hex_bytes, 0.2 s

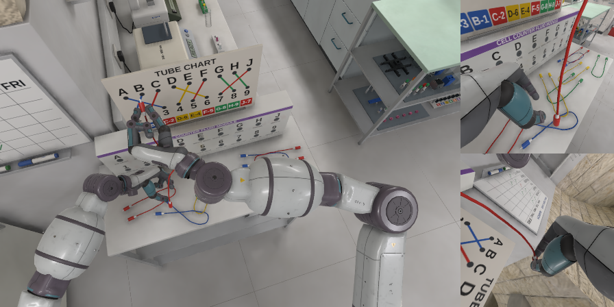R -216 568 390, -29 -17 94, -95 -4 -30, 0, tips 21 43 154, 24 72 155, 9 55 81. L -233 975 319, 46 85 -26, -26 -15 -95, 17, tips 21 -32 153, 23 -84 155, 9 -55 93. Base. Camera 2002, 0 90 44, 100 0 0

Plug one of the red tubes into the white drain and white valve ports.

800800800800800800FFF8008008008008008008008008008027FB7FB7EE8037F2DA4800800800800800800800800800800800800
